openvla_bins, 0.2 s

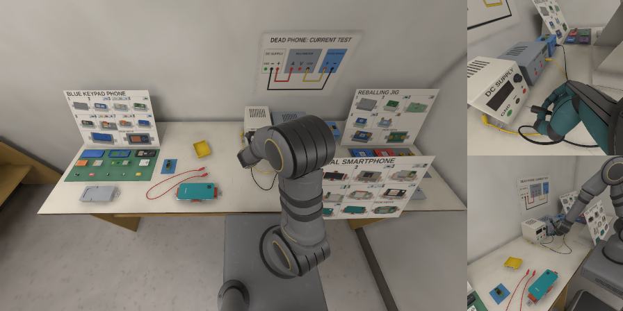R 106 -29 778, -25 -21 94, 95 12 28, 2, tips 15 26 91, 16 45 92, 5 38 53. Base. Camera 737, 0 -57 -82

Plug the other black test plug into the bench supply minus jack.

146 137 150 132 126 140 0 128 128 128 128 128 128 128 128 128 128 128 128
